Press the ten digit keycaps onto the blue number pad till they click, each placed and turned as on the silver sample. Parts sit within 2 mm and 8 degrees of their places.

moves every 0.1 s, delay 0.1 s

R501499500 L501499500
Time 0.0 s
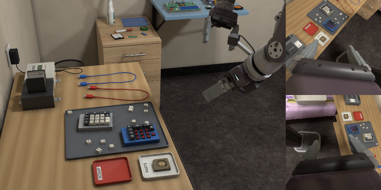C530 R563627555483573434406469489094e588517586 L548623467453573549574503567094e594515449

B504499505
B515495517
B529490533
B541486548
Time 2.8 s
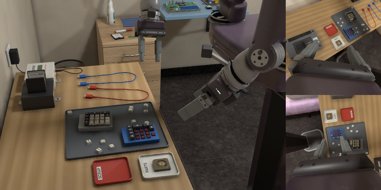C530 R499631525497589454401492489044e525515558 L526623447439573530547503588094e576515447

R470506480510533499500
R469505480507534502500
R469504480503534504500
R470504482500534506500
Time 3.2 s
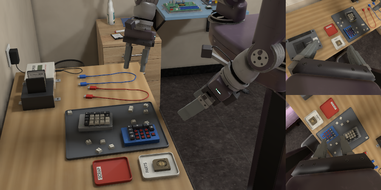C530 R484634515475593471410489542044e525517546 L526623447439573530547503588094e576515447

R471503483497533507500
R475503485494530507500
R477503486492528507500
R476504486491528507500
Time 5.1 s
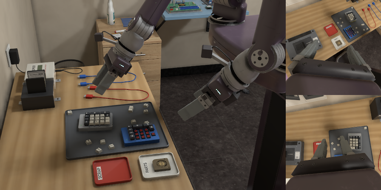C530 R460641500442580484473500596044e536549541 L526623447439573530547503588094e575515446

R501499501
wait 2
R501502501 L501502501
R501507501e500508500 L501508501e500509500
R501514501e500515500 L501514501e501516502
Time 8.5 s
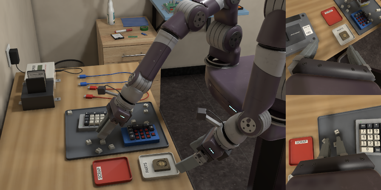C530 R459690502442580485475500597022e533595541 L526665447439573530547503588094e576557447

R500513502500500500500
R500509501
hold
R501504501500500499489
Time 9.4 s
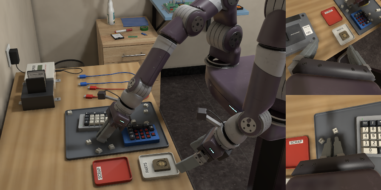C530 R459693502441580485475500597011e533598540 L526665447439573530547503588094e576557447

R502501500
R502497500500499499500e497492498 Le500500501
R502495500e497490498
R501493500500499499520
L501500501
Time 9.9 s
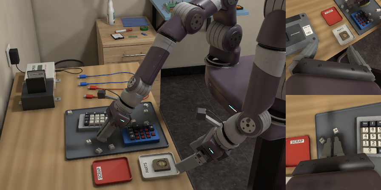C530 R459691502443580484474500596031e532595540 L526665447439573530547503588094e576557447

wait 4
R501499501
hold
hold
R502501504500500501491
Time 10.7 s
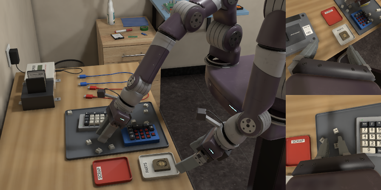C530 R459691502443581484474500596031e532594540 L526665447439573530547503588094e576557447

R504503507
R503504507
R502505505e501505502
R501504502e500504500
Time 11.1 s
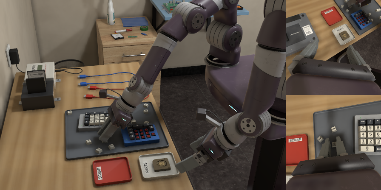C530 R460693505442580484474500596022e533596541 L526665447439573530547503588094e576557447

R501502501e500502499
Re500500499
Re500500499
Re500500499
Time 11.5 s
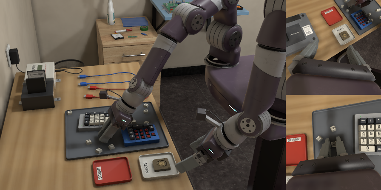C530 R460693504442580484474500596022e533597541 L526665447439573530547503588094e576557447

R501500501500500501489e500500499
hold
hold
hold
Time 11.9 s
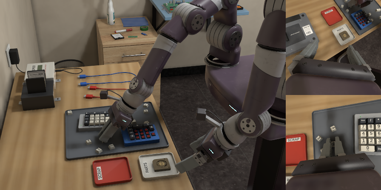C530 R460693505441580484474500596015e533596541 L526665447439573530547503588094e576557447

R500499501499500500495
hold
hold
hold
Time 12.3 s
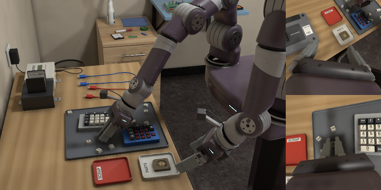C530 R460693505441579484474500596015e533597541 L526665447439573530547503588094e576557447

R505491501501500499500
R513481502501501499500
R529474504502503498500
R546474508503504498500
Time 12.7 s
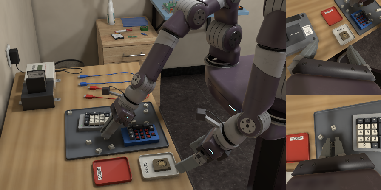C530 R468685506442581487476499597015e537589542 L526665447439573530547502588094e576557447

R558479510
R561488511501502500500
R553497509499501500500
R543503507
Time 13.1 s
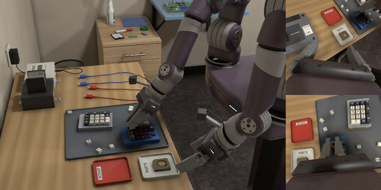C530 R490681510441580488478498598015e551579547 L527665447439573530547503588094e576557447

R526506504498500499500
R514507503
R506504502
hold
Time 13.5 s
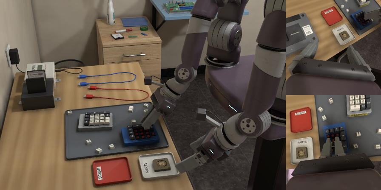C530 R497683511442580487478500598014e552576545 L526665447439573530547503588094e576557447

hold
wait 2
R501502499500498500500
R502505498500497500500e498503497
R502507499e497504496
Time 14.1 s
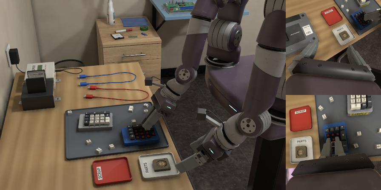C530 R498685510442580486476500597014e552577544 L526665447439573530547503588094e576557447

R501507500e497504496
R500506501e497504496
R500503501e498502497
R501502501e498501497
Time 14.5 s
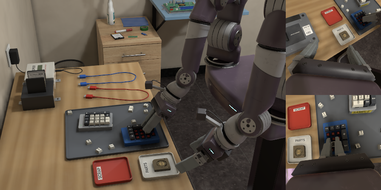C530 R497687510442580485475500597014e551578543 L526665447439573530547503588094e576557447

R501500501500500500510
R501500501500500500505
hold
hold
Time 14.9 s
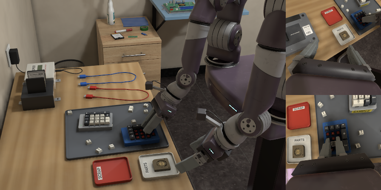C530 R498687510442580486476500597019e550578543 L526665447439573530547503588094e576557447

hold
R499495500
R498492500
R498494501
hold
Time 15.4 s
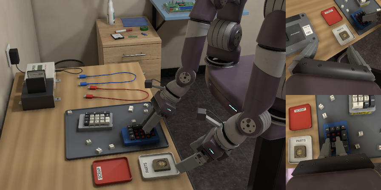C530 R497685510442580485475500597019e550577543 L526665447439573530547503588094e576557447

hold
hold
R501500501500500500480
hold
hold
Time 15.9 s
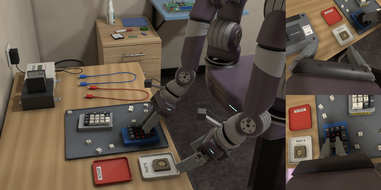C530 R497685510442580486475500597000e550577543 L526665447439573530547503588094e576557447

R500499500
R500500500
R499503501
R499505502
R500506501
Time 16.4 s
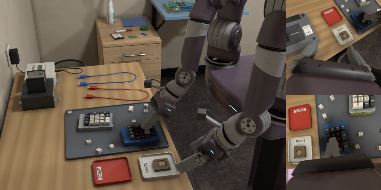C530 R496686510442580485476500597000e550578543 L526665447439573530547503588094e576557447

R501508501
R501509501
hold
hold
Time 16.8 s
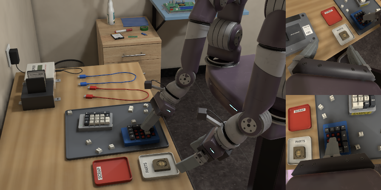C530 R496686510441579485476500597000e550579543 L527665447439573530547503588094e576557447

hold
hold
R501502504500504499500
R501496508499511500500
R500491514497521501500
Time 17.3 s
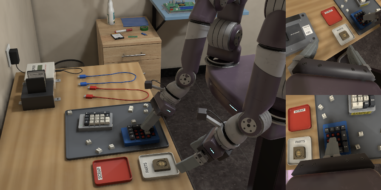C530 R497686511440579488480500598000e550578542 L526665447439573530547503588094e576557447

R500487518496530502531
R501490522497536502500
R502494524498539502500
R502498525499541501500
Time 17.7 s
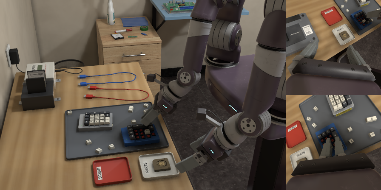C530 R496682519438578511524505597031e549575536 L526665447439573530547503588094e576557447

R502501525500541499500
R502504525500540497500
R503507523500537496500
R502511520501531496500
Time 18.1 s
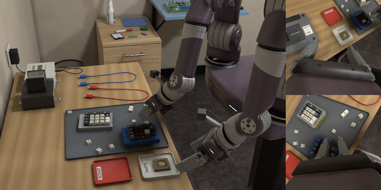C530 R497683530459579545578504563031e542577530 L526665447439573530547503588094e576557447

R502514517501524496500
R502513512501515497500
R501510507500506499500
R501505503500502500500
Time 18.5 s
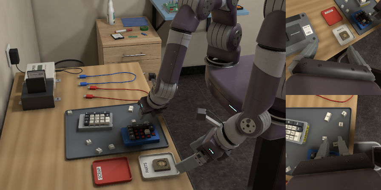C530 R498689535474580555591500542031e535582528 L526665447439573530547503588094e576557447

R501501501
hold
hold
hold
R502502500499500500491
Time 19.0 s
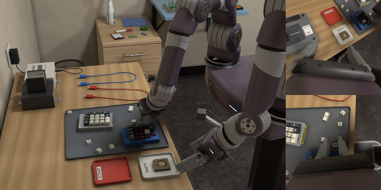C530 R498689535475580555591500542031e535582528 L526665447439573530547503588094e576557447

R503505499
R502507499
R502507500
R501505500
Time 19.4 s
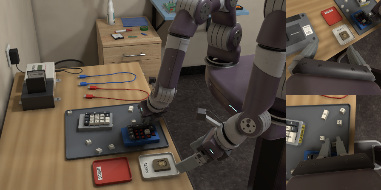C530 R498693534475580555591500541022e534584527 L526665447439573530547502588094e576557447

hold
hold
R501500501500500500489
hold
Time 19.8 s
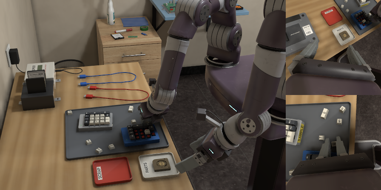C530 R498693534475580555591500541014e534585526 L526665447439573530547503588094e576557447

hold
hold
R501499501500500500495
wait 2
R499493500499496498500
R498487499497491496500
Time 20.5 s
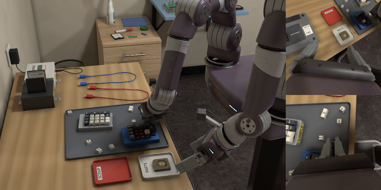C530 R498692534475580554590499544015e534584527 L526665447439573530547502588094e576557447

R496485497496482494500
R495486495495474492500
R494487493494468490500
R494489492494466490500
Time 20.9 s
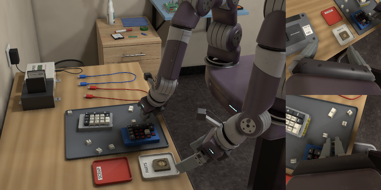C530 R496686531469587537569494572015e537575533 L526665447439573530547502588094e576557447

R494491491495465492500
R494493490495463493500
R495494490495463494500
R495494490496463495500
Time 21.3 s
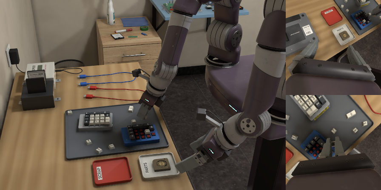C530 R493683527466593513521494598015e538568540 L526665447439573530547502588094e576557447

R496495491496463496500
R497496491496464497500
R497496490495464498500
R497496490495463499500
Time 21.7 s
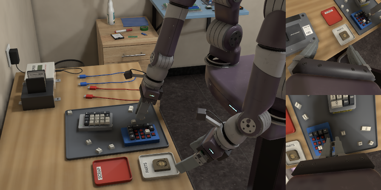C530 R492682522470595489467500594015e535564545 L526665447439573530547503588094e576557447

R498496491494463501500
R498497491494463501500
R498497491493463502500e489505512
R499498491493464503500e491510512 Le500500500
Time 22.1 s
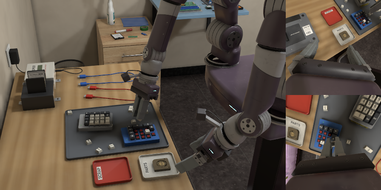C530 R491681518482593467422507562015e530565550 L526665447439573530547503588094e576557447

R499498492492464504500
R499498492491465504500
R499500493490466505500
R498501493489468505500
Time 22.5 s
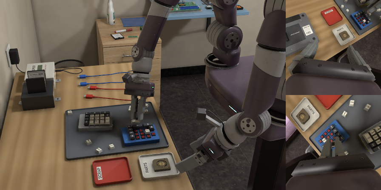C530 R490681515496588452402507520015e525570553 L526665447439573530547503588094e576557447

R498503494490473504500
R499504495492480504500
R499504497494487503500
R500504498497494502500
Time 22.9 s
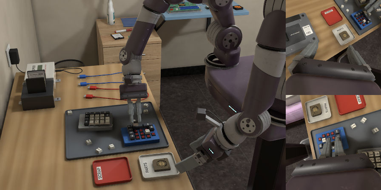C530 R490682512511581442401501483015e518577555 L526665447439573530547503588094e576557447

R500503499499498501500
hold
hold
hold
hold
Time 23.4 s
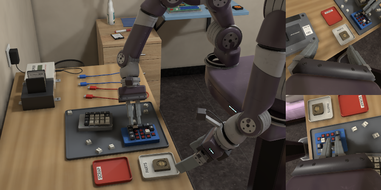C530 R489683511512580441402500480015e518578555 L526665447439573530547503588094e576557447

R502501499500502500500
R502503499500504500500
R502505499499504500500
R501505500
R501504501
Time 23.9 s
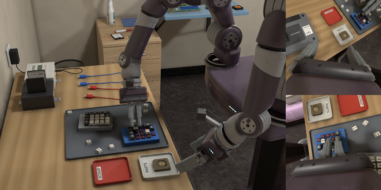C530 R490685511510579440401500484015e518579554 L526665447439573530547503588094e576557447

R500503501
hold
R501500500500500500510
R501499500500500500505
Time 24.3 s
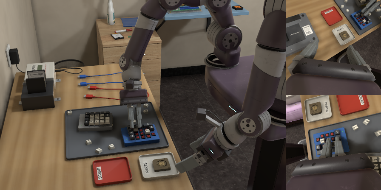C530 R490687511510580440401500484015e517580554 L526665447439573530547503588094e576557447

hold
hold
hold
hold
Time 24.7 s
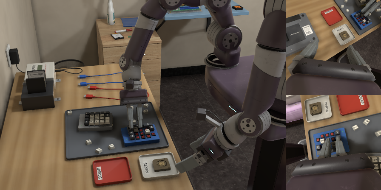C530 R490686511510580440401500484020e517580554 L526665447439573530547503588094e576557447

hold
R501497499
R501495498
R501496498
hold
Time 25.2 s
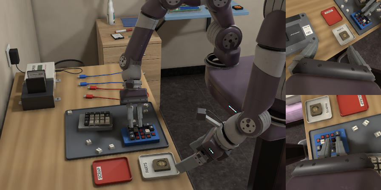C530 R490685510510580440401500484020e518579554 L526665447439573530547503588094e576557447

hold
R501499501
hold
hold
R501499500500500500480
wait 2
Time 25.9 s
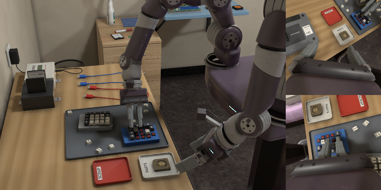C530 R490685510510580440401500484002e518579554 L526665447439573530547503588094e576557447

hold
R501500501
R501502501
R501504501
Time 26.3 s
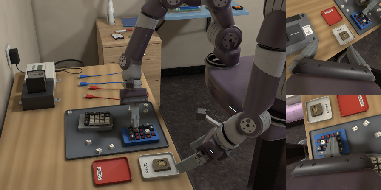C530 R490686510510580440401500484000e518579554 L526665447439573530547503588094e576557447

R500505501
R500506501
R500507501
R501507501
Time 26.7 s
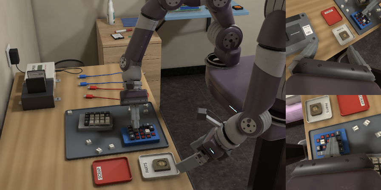C530 R490687510510579440401500484000e517580554 L527665447439573530547503588094e576557447

R500507501
hold
hold
R500499505502499500500
R500492513502498500500
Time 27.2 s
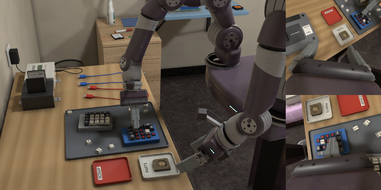C530 R490687510510579440401500484000e517580554 L527665447439573530547503588094e576557447

R498490529501496500500
R498494542501494500531
R497503543501494500500
R497510536501495500500
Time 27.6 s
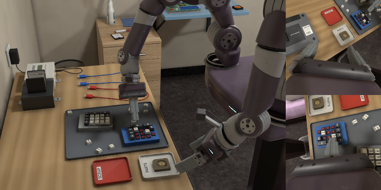C530 R488685525514580442403500476031e516579562 L526665447439573530547503588094e576557447

R499512523
R500509511500498500500
R501505504
hold
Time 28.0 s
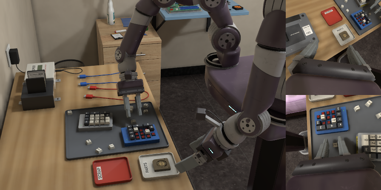C530 R488689531516580442404500473031e513582566 L526665447439573530547503588094e576557447

hold
hold
hold
R500502500500501500491
R500506500
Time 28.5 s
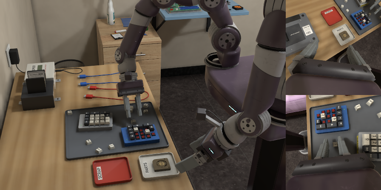C530 R488689531516580442404500474021e513582566 L526665447439573530547503588094e576557447

R500509500501501501500
R500509501501501501500
R500506501500501500500
hold
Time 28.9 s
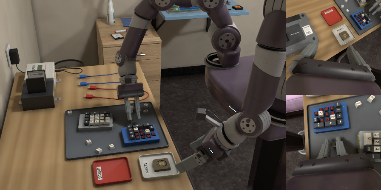C530 R488693531515580442403500475022e512585566 L526665447439573530547503588094e576557447

R501500500
R501500500500500500489
hold
hold
